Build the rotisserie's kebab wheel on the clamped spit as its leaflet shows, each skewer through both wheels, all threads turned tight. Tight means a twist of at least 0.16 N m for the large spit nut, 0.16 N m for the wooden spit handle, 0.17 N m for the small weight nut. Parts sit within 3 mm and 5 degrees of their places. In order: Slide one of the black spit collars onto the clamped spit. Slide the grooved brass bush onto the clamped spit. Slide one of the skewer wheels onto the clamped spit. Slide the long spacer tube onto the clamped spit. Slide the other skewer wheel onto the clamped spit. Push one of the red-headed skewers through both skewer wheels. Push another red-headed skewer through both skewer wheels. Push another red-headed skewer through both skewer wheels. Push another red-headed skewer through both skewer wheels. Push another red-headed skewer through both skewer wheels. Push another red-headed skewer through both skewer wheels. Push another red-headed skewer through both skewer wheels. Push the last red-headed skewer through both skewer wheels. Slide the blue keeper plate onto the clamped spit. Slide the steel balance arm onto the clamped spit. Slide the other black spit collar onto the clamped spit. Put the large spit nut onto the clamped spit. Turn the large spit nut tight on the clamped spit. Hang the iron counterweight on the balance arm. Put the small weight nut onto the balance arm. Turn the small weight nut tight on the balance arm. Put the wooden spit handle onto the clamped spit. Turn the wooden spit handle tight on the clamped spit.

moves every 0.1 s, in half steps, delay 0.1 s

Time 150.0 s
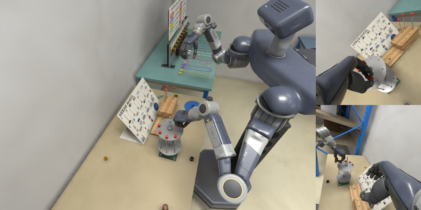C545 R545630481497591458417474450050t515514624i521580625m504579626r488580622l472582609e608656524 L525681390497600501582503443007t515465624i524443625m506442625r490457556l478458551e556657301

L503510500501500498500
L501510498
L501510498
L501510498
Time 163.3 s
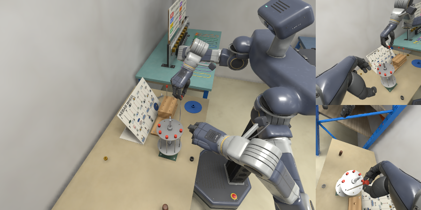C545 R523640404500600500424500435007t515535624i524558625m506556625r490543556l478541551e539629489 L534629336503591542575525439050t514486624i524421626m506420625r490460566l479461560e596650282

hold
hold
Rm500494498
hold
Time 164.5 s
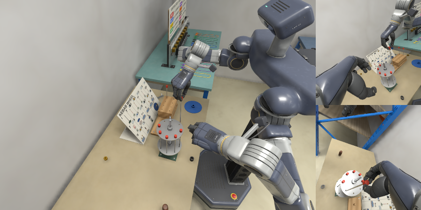C545 R523642404498600500424499435007t515535624i524558626m506556625r490543556l478541551e539630489 L534629336503591542575525439050t514486624i524421626m506420625r490460566l479461560e596650282

R507508501500500503500
R507508501500500503500
R504510501
R502512501
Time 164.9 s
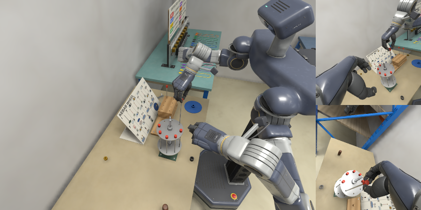C545 R524645403496600500424497435007t515535624i524558626m506556625r490543556l478541551e539632489 L534629336503591542575525439050t514486624i524421626m506420625r490460566l479461560e596650282

R502510501
R503510502
R503510502
R503510502
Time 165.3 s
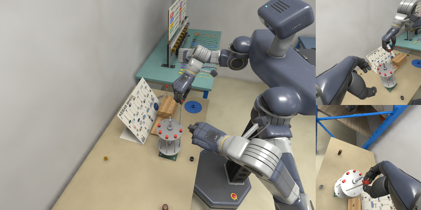C545 R524647403496600500424497435007t515535624i524558626m506556625r490543556l478541551e540633490 L534629336503591542575525439050t514486624i524421626m506420625r490460566l479461560e596650282

R503510502
R503508502
hold
hold
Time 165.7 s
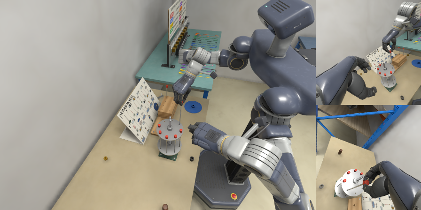C545 R524649403496600500424497435007t515535624i524558626m506556625r490543556l478541551e540635490 L534629336503591542575525439050t514486624i524421626m506420625r490460566l479461560e596650282

R500518503
R499538502
R502554501e514530514
R502566501
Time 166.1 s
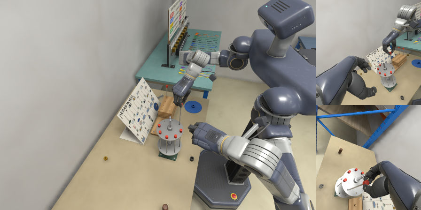C545 R524654403496600500424497435007t515535624i524558626m506556625r490543556l478541551e541638491 L534629336503591542575525439050t514486624i524421626m506420625r490460566l479461560e596650282

R500570503500500500500
R503570502
R503566502
R502560501
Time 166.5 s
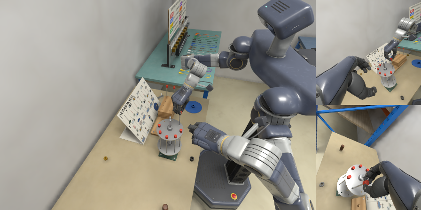C545 R524671403496600501424498435007t515535624i524558626m506556626r490543556l478541551e547650494 L534629336503591542575525439050t514486624i524421626m506420625r490460566l479461560e596650282

R502546501e518522509
R503530502
R503514502
hold
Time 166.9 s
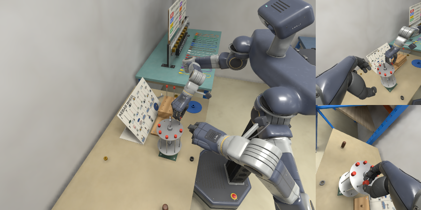C545 R523680403496600501424497435007t515535624i524558626m506556626r490543556l478541551e550653495 L534629336503591542575525439050t514486624i524421626m506420625r490460566l479461560e596650282

hold
hold
R503504502
R503508502
R502510501
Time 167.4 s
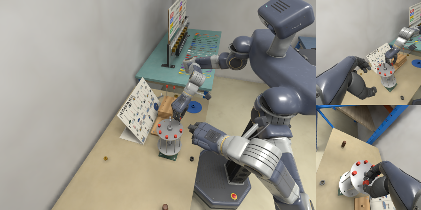C545 R524681403496600501424497435007t515535624i524558626m506556626r490543556l478541551e550654496 L534629336503591542575525439050t514486624i524421626m506420625r490460566l479461560e596650282

R502510501
R503510502
R503510502i498490496
R503510500
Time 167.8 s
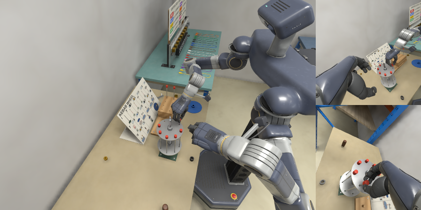C545 R524684403496600501424497435007t515535624i524558626m506556626r490543556l478541551e552655496 L534629336503591542575525439050t514486624i524421626m506420625r490460566l479461560e596650282

R502510501
R503510502
R503510502
R502510501
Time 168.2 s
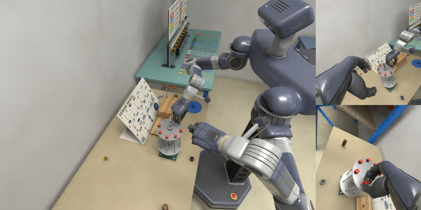C545 R524686403496600501424497435007t515535624i524558625m506556625r490543556l478541551e553656496 L534629336503591542575525439050t514486624i524421626m506420625r490460566l479461560e596650282

R502510501
R503510502
R503510502
R502510501
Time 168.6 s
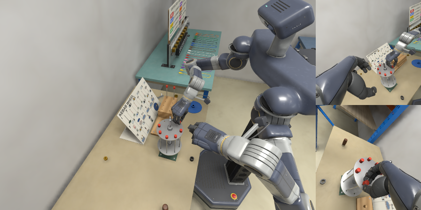C545 R524689403496600501424497435007t515535624i524558625m506556625r490543556l478541551e554658496 L534629336503591542575525439050t514486624i524421626m506420625r490460566l479461560e596650282

R502510501
R503510502
R503508502
R502504501
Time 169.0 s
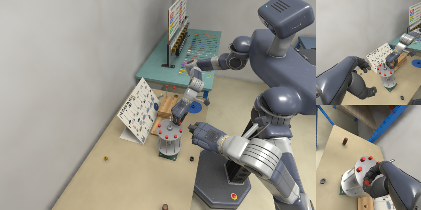C545 R524691403496600501424497435007t515535624i524558625m506556625r490543556l478541551e555659496 L534629336503591542575525439050t514486624i524421626m506420625r490460566l479461560e596650282

hold
hold
Rt501511497i499493498m500495498
Rt500504499i500498499m500498499
R503496502t500499500i500501500m500501500
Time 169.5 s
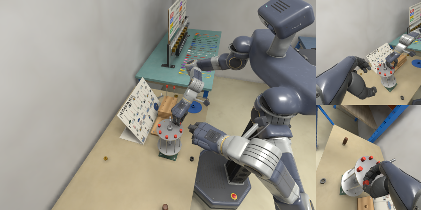C545 R524691403496600501424497435007t515535624i524558625m506556626r490543556l478541551e555660496 L534629336503591542575525439050t514486624i524421626m506420625r490460566l479461560e596650282

R503492502t500498500i500502500m500502500
R503474502t500497500i499503500m500503500e488482503
R504456508500498500500t500496500i499504500m500504500
R503454538500494500500t500490500i500510500m500512500r500498504l500500503
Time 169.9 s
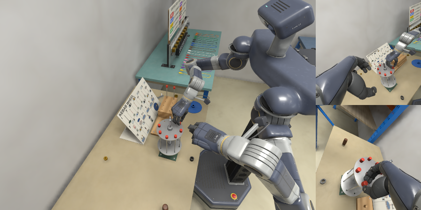C545 R524687403496600500424497435013t515532625i524561625m506559626r490543556l478541551e554658497 L534629336503591542575525439050t514486624i524421626m506420625r490460566l479461560e596650282

R504462572500490497500t500492500r500499504l500499503
R505482599500486497500r500498507l501498506
R504500613500482500500l500499504e604496588
R503508618500482500500r500500503l500500503e614494578
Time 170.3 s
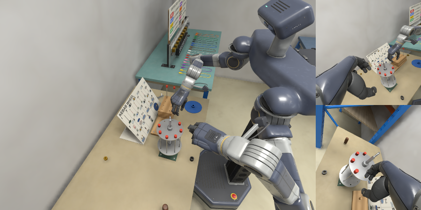C545 R524682420497600500430498428032t515524625i524570625m506570626r490541562l479540556e563654508 L534629336503591542575525439050t514486624i524421626m506420625r490460566l479461560e596650282

R502510619501482498500m501500500r500500502l500500502
R503510618500482497500r500500502
R502510617500482497500
R500508618501482498500r500500502l500500501
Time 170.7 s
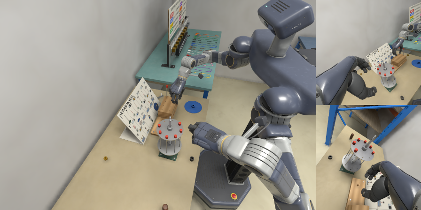C545 R525684446498600499441498420032t515523625i524570625m507570626r490541565l478540558e588654522 L534629336503591542575525439050t514486624i524421626m506420625r490460566l479461560e596650282

R503508618501482498500 L502500501
R503510618501482498500e549490509
R503510618501482498500l501499501e532486508
R502508617501482498500e521486506
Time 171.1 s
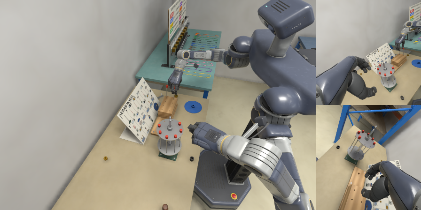C545 R525686472499600499452499412032t515523625i524570625m507570626r490541566l478540559e604653525 L534629336503591542575525439050t514486624i524421626m506420625r490460566l479461560e596650282

R503508612501482498500e508486506
R503508599503484500500e498486506
R502506584503486500500e493486505
R504504559501490498500
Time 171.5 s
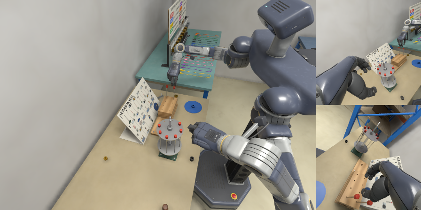C545 R525688495499600499463499407032t515523625i524570625m507570626r490541566l479539560e607651526 L534629336503591542575525439050t514486624i524421626m506420625r490460566l479461560e596650282

R503502538501494498500
R501500518
hold
hold
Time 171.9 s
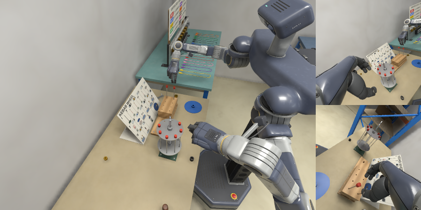C545 R525688503500600499467500406032t515523625i524570625m507570626r490541566l479539560e606649526 L534629336503591542575525439050t514486624i524421626m506420625r490460566l479461560e596650282

R503500500
R503504500t500502500i500499500m500499500
R501522496m500498500
R501542493
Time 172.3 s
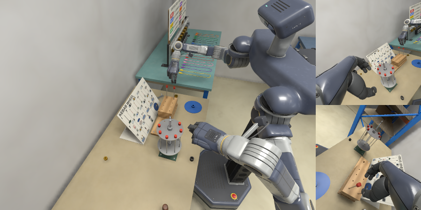C545 R525689503500600500467500406031t515524625i524570625m507570626r490541566l479539560e606649526 L534629336503591542575525439050t514486624i524421626m506420625r490460566l479461560e596650282

R499554492i500499500e502522491
R499554494502500501500
R500544497
R501532498
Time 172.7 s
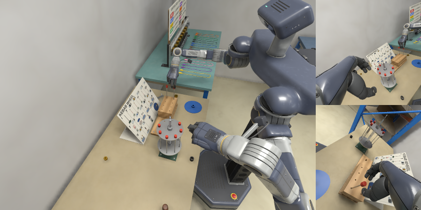C545 R525701501500600500467500406029t515525625i524569625m507569626r490541566l479539560e606654524 L534629336503591542575525439050t514486624i524421626m506420625r490460566l479461560e596650282

R501516498
R503504500
hold
hold
hold
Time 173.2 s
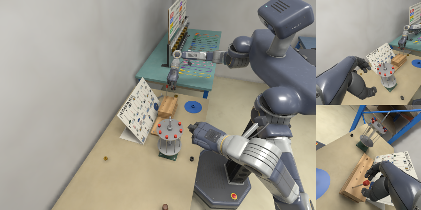C545 R525704501500600500467500406029t515525625i524569625m507569626r490541566l479539560e606656523 L534629336503591542575525439050t514486624i524421626m506420625r490460566l479461560e596650282

hold
R501498498
hold
R501498498
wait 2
Rt500505500i500495500m500495500
Rm500494500
Rt500505500i500494500m500494500
Rt500505500i500494500m500494500
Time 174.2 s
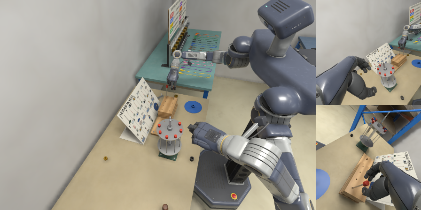C545 R525704501500600500467500406020t515529625i524564626m507564626r490541566l479539560e606656523 L534629336503591542575525439050t514486624i524421626m506420625r490460566l479461560e596650282

Rt500504500i500494500m500494500
Rt500505500i500494500m500494500
Rt500505500i500494500m500494500
Rt500502499i500498499m500498499
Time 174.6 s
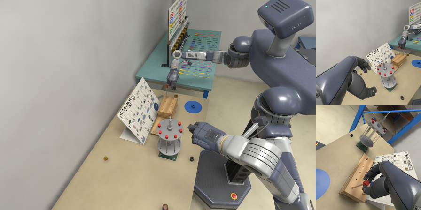C545 R525704501500600500467500406011t515532625i524559626m507558626r490541566l479539560e606656523 L534629336503591542575525439050t514486624i524421626m506420625r490460566l479461560e596650282

Rt501508497i499497498m499496497r500500499l500501499
Rt502515495i498495497m499494496r500500497l500500497
R501498498t502517494i498493497m499493496l501500497
R501484498i498492497r500500497l501500497
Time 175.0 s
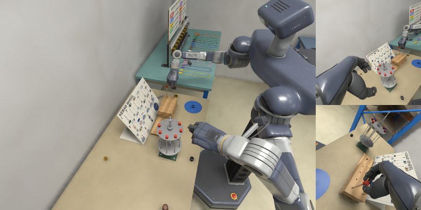C545 R525704501500600500467500406008t515534624i524558625m506556625r490541565l479539559e606656523 L534629336503591542575525439050t514486624i524421626m506420625r490460566l479461560e596650282

R503464500t501515495r500500497l501501497
R503442500e497472513
R503422500r500500497l500500498e493460518
R502408497r500500497l500500498e491456518
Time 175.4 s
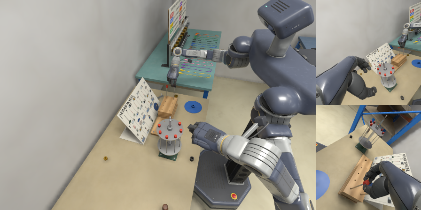C545 R525697501500600500467500406007t515535624i524558625m506556625r490540561l479540555e606653525 L534629336503591542575525439050t514486624i524421626m506420625r490460566l479461560e596650282

R500402487500498500500e485456516
R495410458500496500500r499501497l500501498e474460513
R491422424500494500500e463464508
R489432404500492500500e453470504
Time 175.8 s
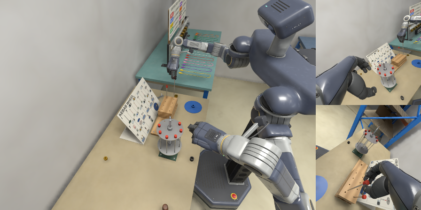C545 R524676497500600501468501405007t515535624i524558625m506556625r490541558l479540553e603644528 L534629336503591542575525439050t514486624i524421626m506420625r490460566l479461560e596650282

R488438396498490499500t500515495i498491497r500501499l500501499e442470499
R487442395498490499500e434468496
R488444396499492502500e431464491
R490442394499492502500r500501499e427462485
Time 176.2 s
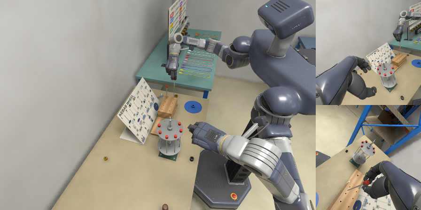C545 R521662474501600501475501403007t515535624i524558625m506556625r490542557l478541551e590636529 L534629336503591542575525439050t514486624i524421626m506420625r490460566l479461560e596650282

R490442394500490500500e422460479
R487444395497490500500e417458469
R488446393497492500500e419452464
R488450393500492500500 Le503496500
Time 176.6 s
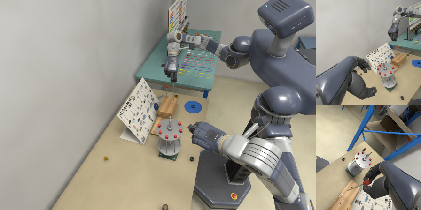C545 R518650451500600500482500402007t515535624i524558625m506556625r490543556l478542551e573627524 L534629336503591542575525439050t514486624i524421626m506420625r490460566l479461560e596650282

R488454393500490500500
R490472397499492502500
R491488408499494502500
R492494427499494502500
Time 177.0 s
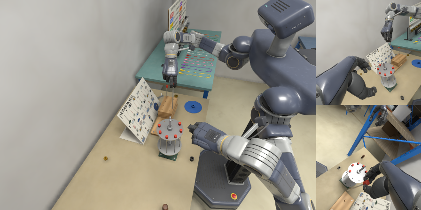C545 R515641427501600501488501401007t515535624i524558625m506556625r490543556l478542551e556617512 L534629336503591542575525439050t514486624i524421626m506420625r490460566l479461560e597650282

R495498445
R497500459499496502500e478490473
R499500469
R501498483
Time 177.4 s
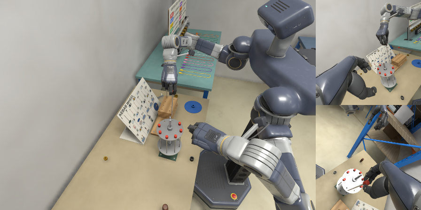C545 R513640413500600500492500400007t515535624i524558625m506556625r490543556l478542551e547615503 L534629336503591542575525439050t514486624i524421626m506420625r490460566l479461560e597650282

hold
hold
hold
hold
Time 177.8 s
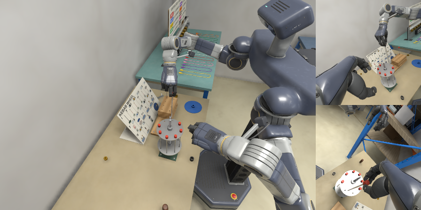C545 R512640411500600500493500400007t515535624i524558625m506556625r490543556l478542551e546614501 L534629336503591542575525439050t514486624i524421626m506420625r490460566l479461560e597650282

hold
R505500504
Rt500514495m500494498
hold
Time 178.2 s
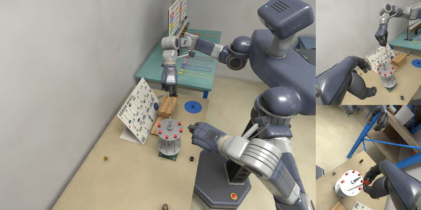C545 R513641411500600500493500400007t515535624i524558625m506556625r490543556l478542551e546615501 L534629336503591542575525439050t514486624i524421626m506420625r490460566l479461560e597650282

hold
R503500502
R506506502498500499500
R508508503
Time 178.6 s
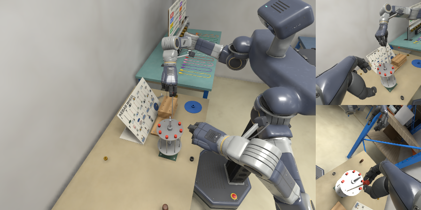C545 R513641411500600500493500400007t514535624i524557625m506557626r490543556l478542551e547615502 L534629336503591542575525439050t514486624i524421626m506420625r490460566l479461560e597650282

R508508503499500502500
R509510502
R509510502497500500500
R506508502
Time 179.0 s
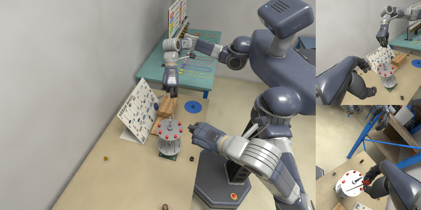C545 R514643411500600499493499400007t514535624i524557625m506557626r490543556l478542551e547616503 L534629336503591542575525439050t514486624i524421626m506420625r490460566l479461560e597650282

R506508502
R504510501
R503510502
R503510502
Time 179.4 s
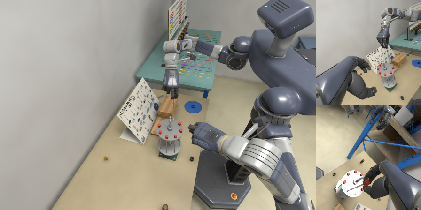C545 R515645411500600498493498400007t514535624i524557625m506557626r490543556l478542551e548619503 L534629336503591542575525439050t514486624i524421626m506420625r490460566l479461560e597650282

R503512502
R503512502
R503512502
R502498501
